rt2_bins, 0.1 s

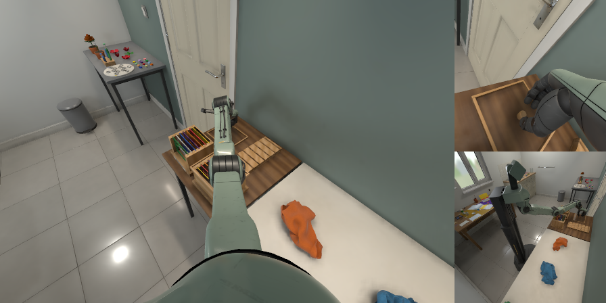R 866 252 59, -1 0 -100, 100 -4 -1, 30, tips 20 32 149, 30 81 150, 8 81 150, -13 48 80. Base. Head 17 47. Camera 106 23 727, 65 19 -74, 29 -96 0

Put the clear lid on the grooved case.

0 128 128 125 128 128 128 189 128 128 128 128 128 128 128 128 128 128 128 128 128 128 128 128 128
